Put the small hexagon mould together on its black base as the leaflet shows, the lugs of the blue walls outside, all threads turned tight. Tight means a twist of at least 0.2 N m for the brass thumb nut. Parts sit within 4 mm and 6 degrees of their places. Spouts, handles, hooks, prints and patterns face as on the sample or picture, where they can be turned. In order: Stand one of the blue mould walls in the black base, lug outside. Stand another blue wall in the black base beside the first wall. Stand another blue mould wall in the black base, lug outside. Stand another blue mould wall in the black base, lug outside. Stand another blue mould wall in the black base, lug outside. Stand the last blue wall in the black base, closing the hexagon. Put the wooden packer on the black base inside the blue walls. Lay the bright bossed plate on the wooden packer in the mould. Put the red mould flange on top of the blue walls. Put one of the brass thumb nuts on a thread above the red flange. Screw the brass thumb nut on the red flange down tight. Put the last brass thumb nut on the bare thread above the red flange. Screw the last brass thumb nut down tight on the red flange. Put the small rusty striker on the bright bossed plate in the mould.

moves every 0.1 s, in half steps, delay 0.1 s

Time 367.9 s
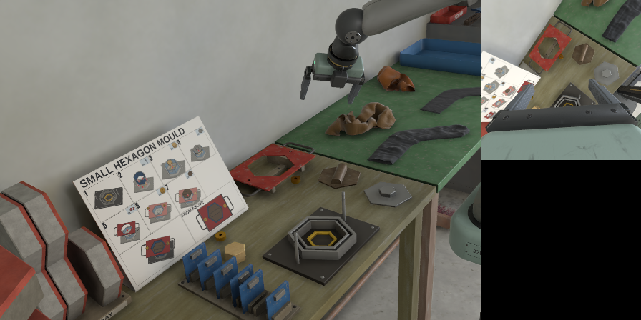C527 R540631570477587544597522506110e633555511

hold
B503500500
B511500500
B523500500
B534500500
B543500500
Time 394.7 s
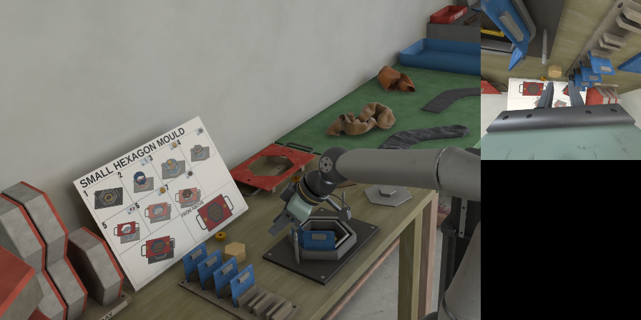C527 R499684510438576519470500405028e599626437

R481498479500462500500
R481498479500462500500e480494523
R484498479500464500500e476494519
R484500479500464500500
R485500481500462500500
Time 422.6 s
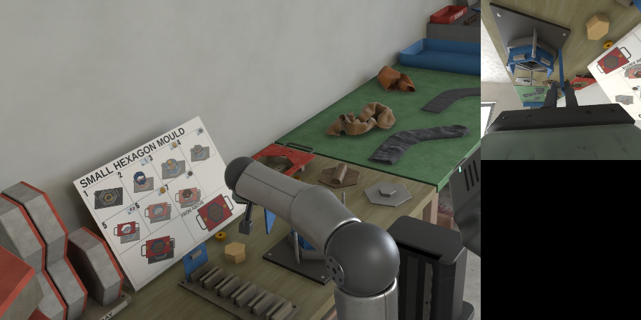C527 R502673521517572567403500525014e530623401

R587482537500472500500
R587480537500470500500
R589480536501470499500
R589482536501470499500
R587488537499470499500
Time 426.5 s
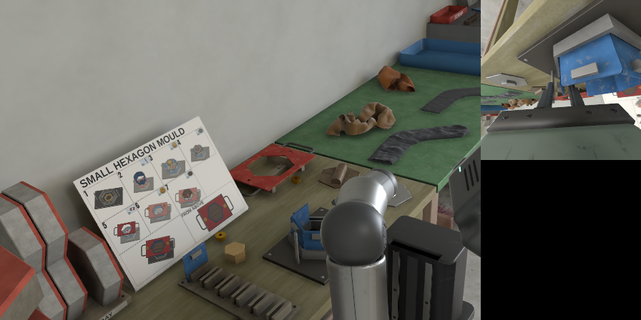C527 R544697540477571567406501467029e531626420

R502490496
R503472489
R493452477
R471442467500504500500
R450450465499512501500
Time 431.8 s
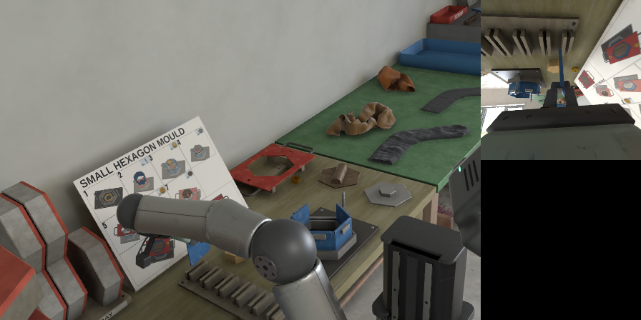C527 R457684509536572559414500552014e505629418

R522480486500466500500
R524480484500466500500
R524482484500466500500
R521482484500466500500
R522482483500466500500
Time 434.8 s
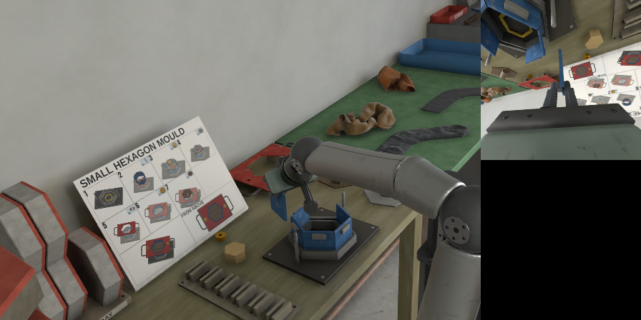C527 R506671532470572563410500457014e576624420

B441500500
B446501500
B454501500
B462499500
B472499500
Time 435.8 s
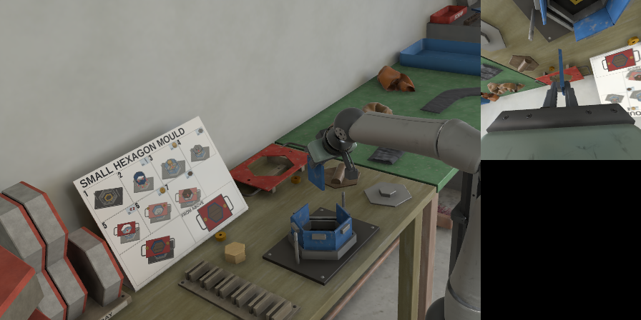C527 R530671559470572563410500457014e602624450

hold
hold
Re493500495
Re486500491
Re485498489
Re485498489
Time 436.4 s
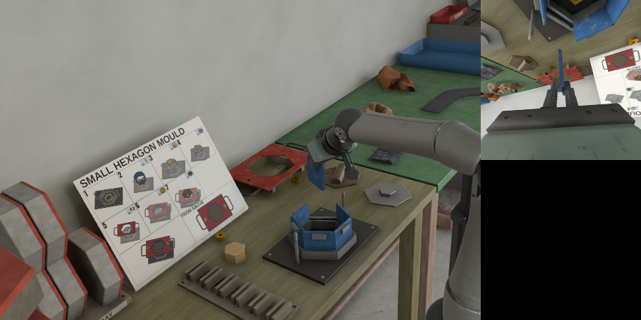C527 R530671559470572563410500457014e600624449

Re485500489
R501502499500498500500
R504504499500492500500
R504508499500484500500
R503512497501474501500
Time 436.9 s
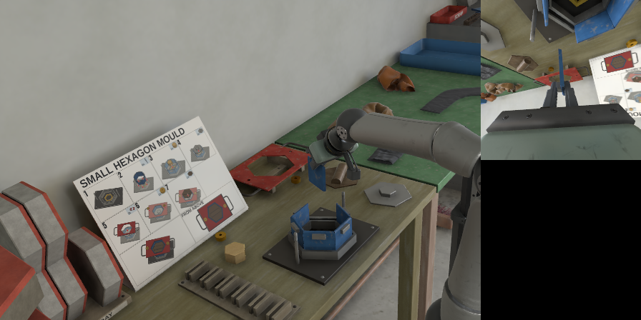C527 R530672559468572561412500453014e598624447

R502514496501470501500e517502507
R502516496500468500500
R502516496500466500500
R503516495500466500500
R502514493500466500500
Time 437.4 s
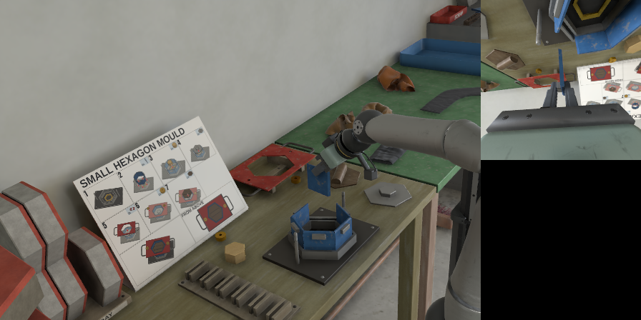C527 R531676558450572549429499429014e603624450

R502516493501466499500
R502516493501466499500
R502518493500466500500
R502518493500466500500
R500516492500466500500
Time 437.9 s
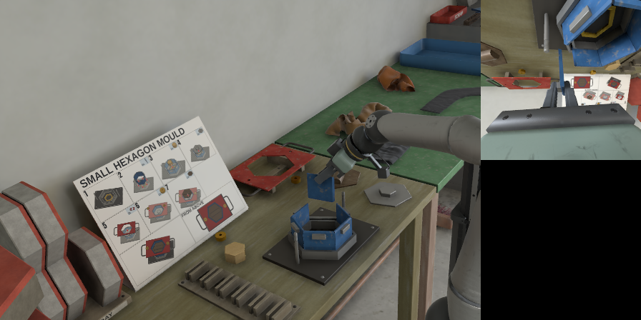C527 R531681556437572531456500410014e606624457

R500516492500468500500
R500516492500470500500
R499520490500476500500
R501526489500488500500e478496506
R499524490e486498496
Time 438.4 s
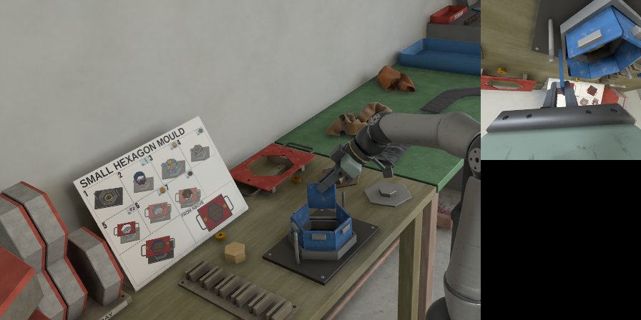C527 R531686553432572513481500402014e602623463

R500514494
hold
hold
R500500500
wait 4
Re492498500
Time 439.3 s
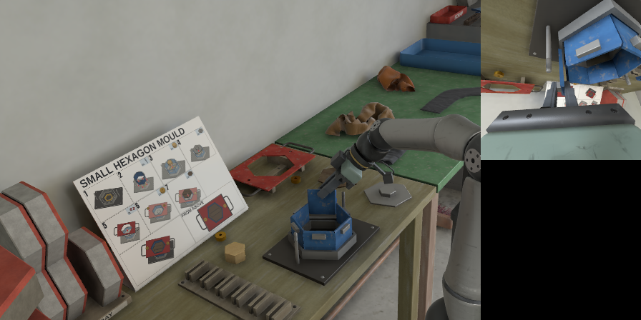C527 R531689552432572513481500402014e600623462

hold
Re486498496
R502500496
R501502489503498500500
R499502484
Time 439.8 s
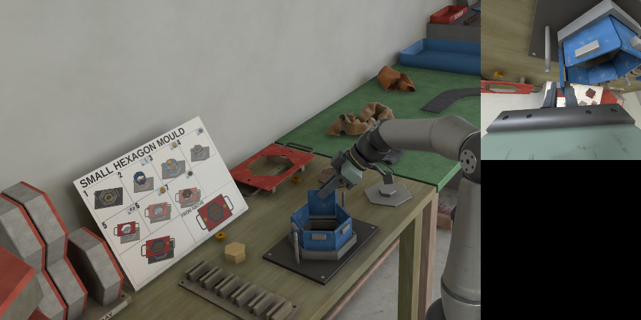C527 R531690552432572513481500402014e598623462

R499502487
R500506494
R500510497
R500514500e487500501
R500520500e482498500
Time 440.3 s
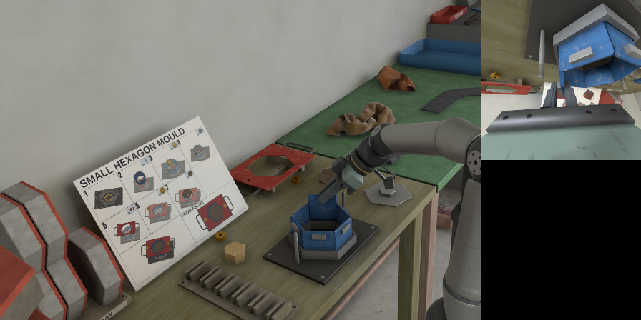C527 R531692549431572513482501402014e600623460

R500522500
R501520499
R500516500
R500510500
R500504500
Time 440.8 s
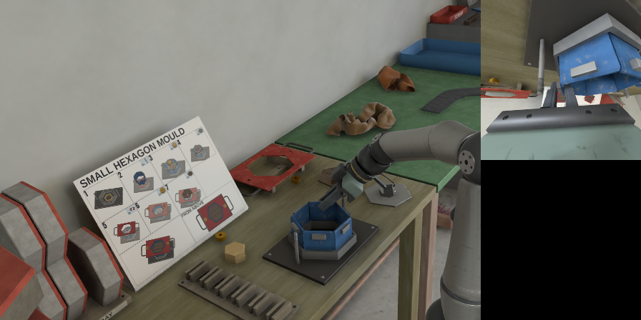C527 R531697550431572513482501402014e597623461

hold
R500500500
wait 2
R500502500500500500515
hold
R500500500
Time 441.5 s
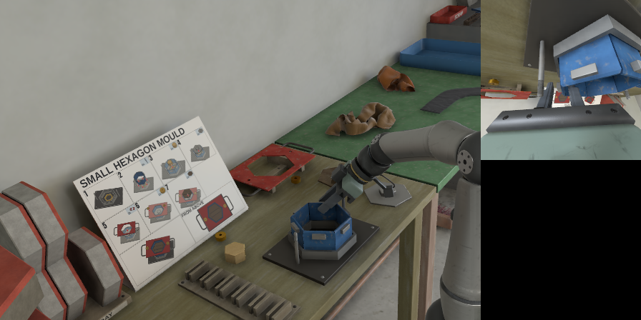C527 R531698550432572513482501402029e596623462

hold
R504488499
R514468498e511502485
R506450489500502500540e517502474
R481440476499504496540
R451452466498506491524
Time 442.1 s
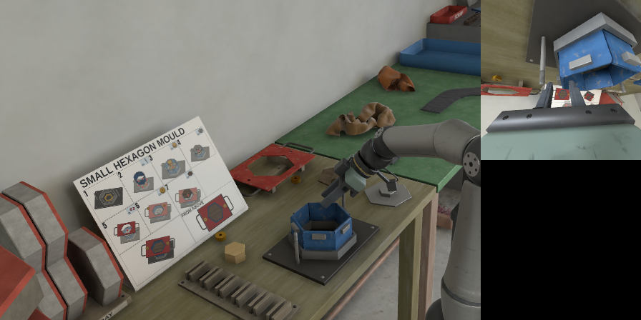C527 R532691549432572514481501402046e599623458

R424480463496512487500
R409504461495516486500
R404516462495516486500
R404522462495516486500
R404524462494516484500
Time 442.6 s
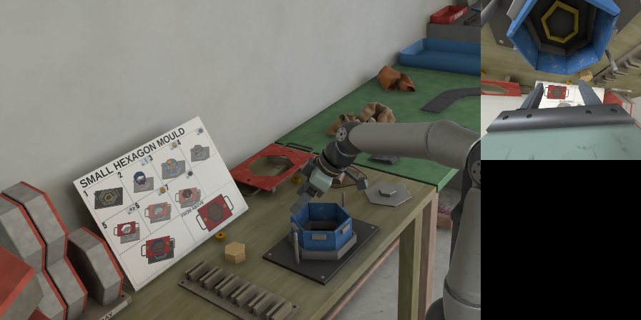C527 R512687539443580518470500404070e598623456

R406526464494516484500
R407530465492516485500
R410534465492516488500
R414538470492514488500
R432540478495510491500
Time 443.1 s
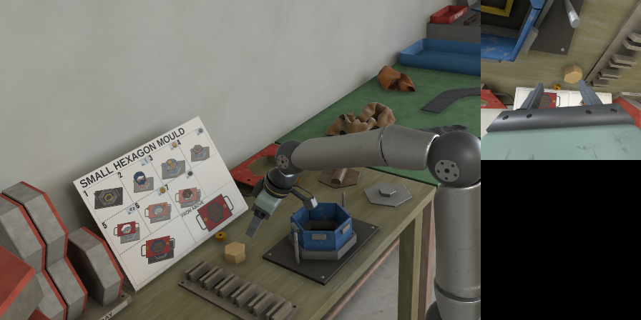C527 R486695528458589520456500410070e581622464

R460540488
R483528496
R494514500
R497502500500500500500
R500500500
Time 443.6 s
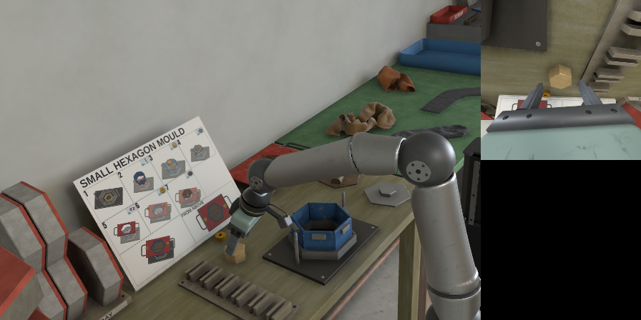C527 R476703525463591520452500412070e572624468

hold
hold
hold
R494514505
R488528508499502501500
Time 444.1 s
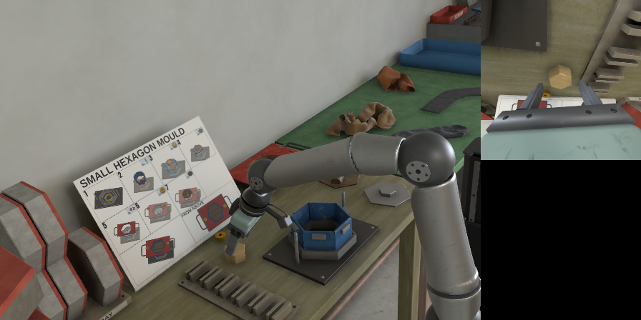C527 R476704525463591520452500412070e571624468

R488534508
R490528507500500500500
R494518505
hold
hold
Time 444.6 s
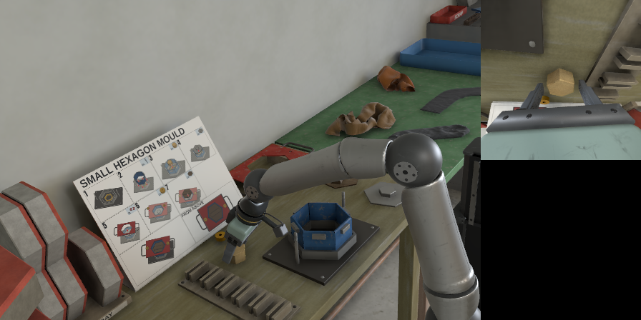C527 R473711527463591520452499412070e567625471

R500500500500500500460
R500500500500500500460
R500500500500500500460
R500500500500500500490
R500496500500500500490
R503480500500500500490
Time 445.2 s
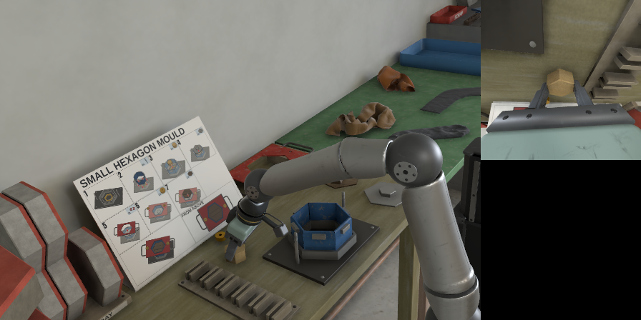C527 R473711527463591520452499412049e567625471

R511460501500502500500
R535446503500512500500
R558442507500524500500
R572442508500530500500
R577446511500534500500
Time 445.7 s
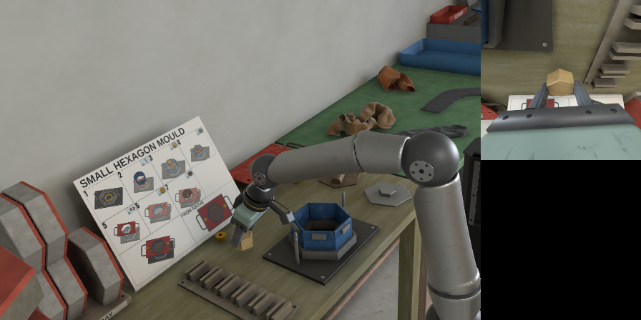C527 R480700528465591523444499417049e575623467

R582450510499536499500
R583454509499536499500
R584456510501536499500
R586458512501536499500e546502464
R587462511499534499500e540504461
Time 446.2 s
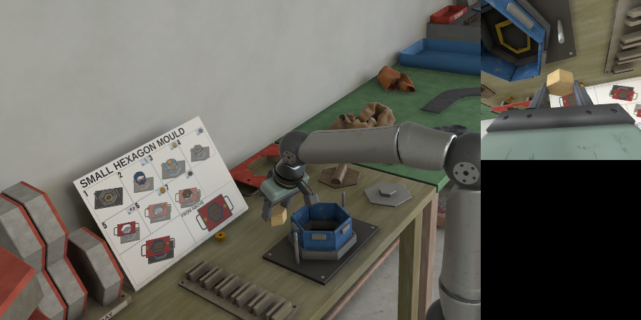C527 R503686531474591534420499440049e591622459

R589470509499534499500
R586492509500528500500
R575514508500522500500
R545528505
R517532501
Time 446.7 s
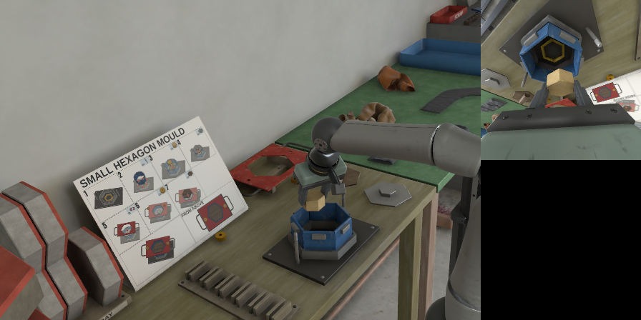C527 R526681534484591539406499465049e602624449

R504522502
hold
R500502500
hold
hold
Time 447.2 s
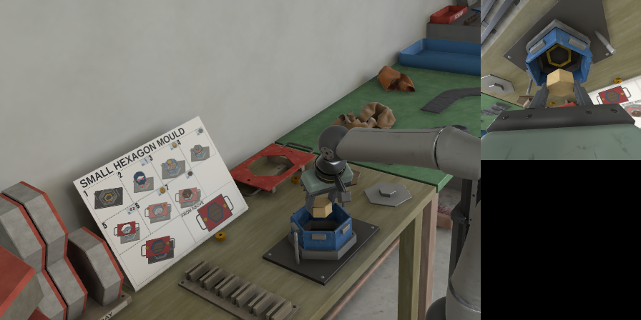C527 R529686534485591539406499466049e602624449

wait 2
R499510499500502500500
R499524499
R500540500501502499500
R501554499
R501560499
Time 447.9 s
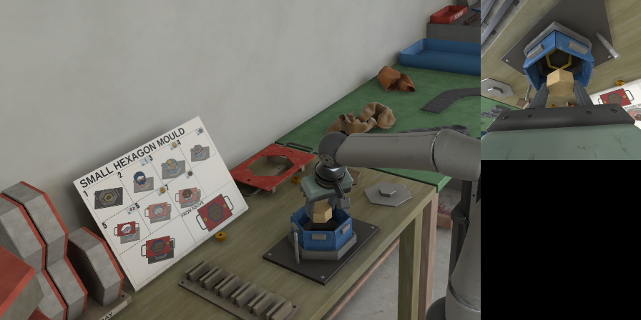C527 R528691534486591540405500468049e602624449

R500558500
R500548500
R500534500
R500522500
R500516500
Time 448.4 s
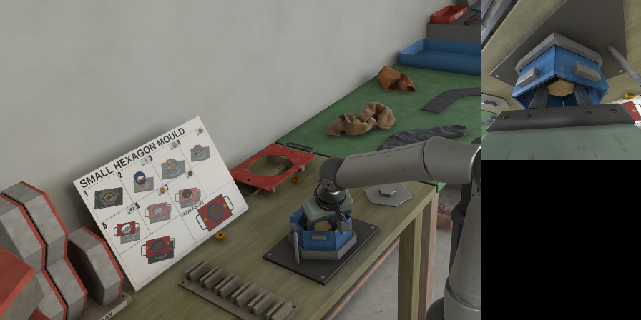C527 R529705534486591540405500468049e599623451

R500510500
R500508500
hold
hold
R500500500500500500511
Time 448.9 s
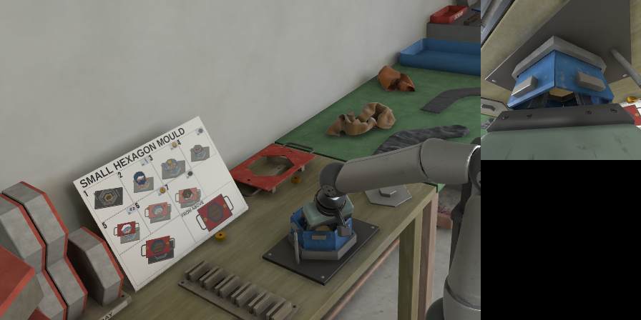C527 R528708534486591540405500468049e598623452

hold
hold
hold
R500496500
R501478499
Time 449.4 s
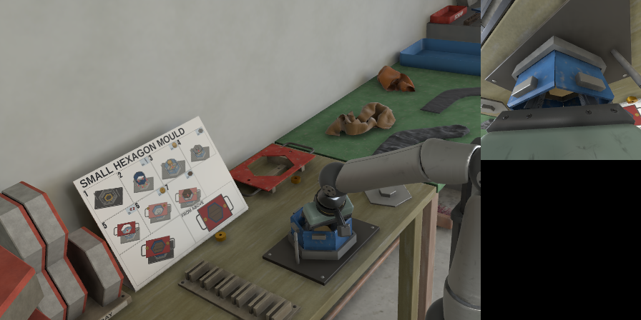C527 R528708534486591540405500468060e598623452

R501454499
R500428500
R501410504
R517414519501508501500
R535432536504516502500
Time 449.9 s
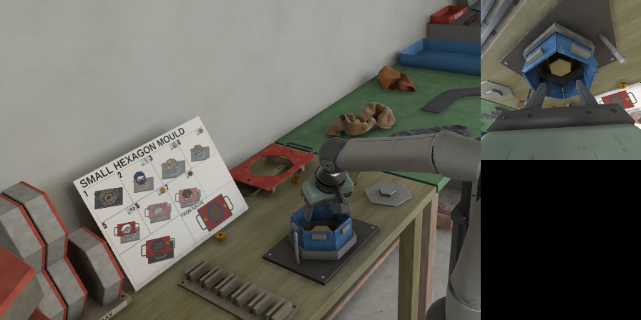C527 R529691534486590540405500468060e602624450

R546458545506526500500
R548482548507534502500
R550498550508536500500e477498499
R551504551507536499500
R550510550507536499500
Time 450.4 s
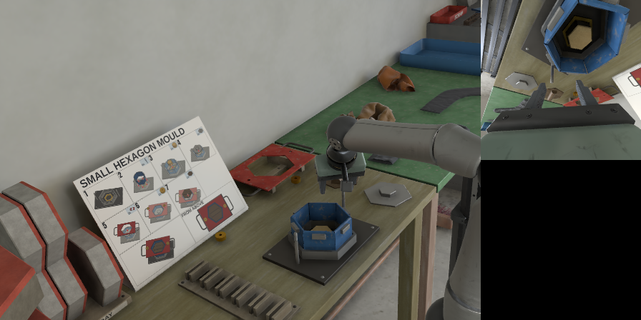C527 R542683547498588548400500496060e600624448

R550512547507536499500
R550514547509536498500
R548516548509536498500
R550516547509536498500
R551516545507536496500
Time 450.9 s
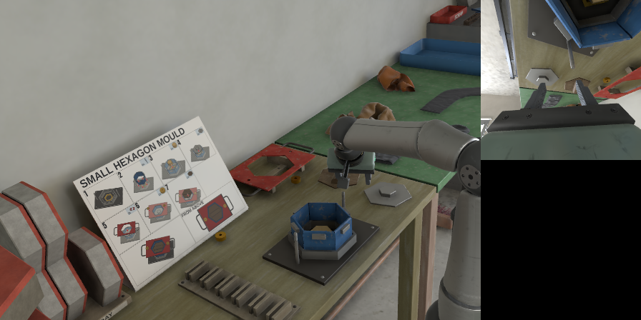C527 R556687560516584551405500531060e594623453

R550516544507536496500
R550516544507536496500
R550520544507536496500
R549522542506536495500
R547524541506536495500
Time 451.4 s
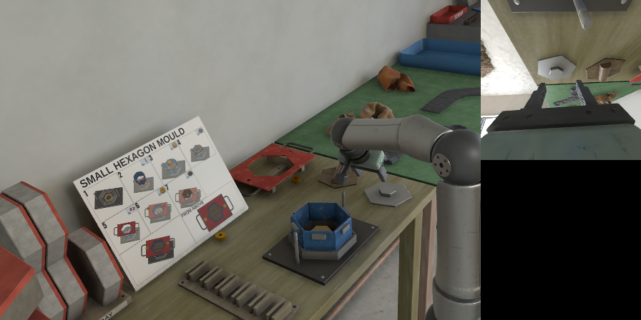C527 R570692573537580547421500561060e586622464

R546528539504536496500
R545536538504532496500
R539544535503526495500
R526544523502516496500
R512538511
